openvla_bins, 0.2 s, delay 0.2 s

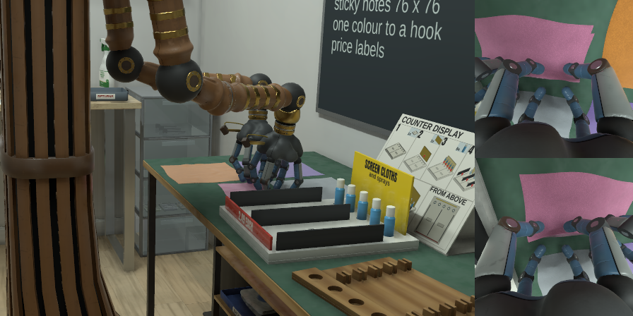R 102 91 1913, -16 92 35, 43 -26 87, 59, tips 0 -39 179, 40 0 179, 0 40 179, -40 0 179. L 55 61 2032, -4 100 4, -91 -6 40, 59, tips 0 39 179, 39 0 178, 0 -40 178, -39 0 179. Base. Camera 548, 4 -97 -23

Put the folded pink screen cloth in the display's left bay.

128 130 129 128 128 128 77 128 128 128 128 128 128 128 128 128 128 128 128 128 131 128 128 128 128 78 128 128 128 128 128 128 128 128 128 128 128 128 128 128 128
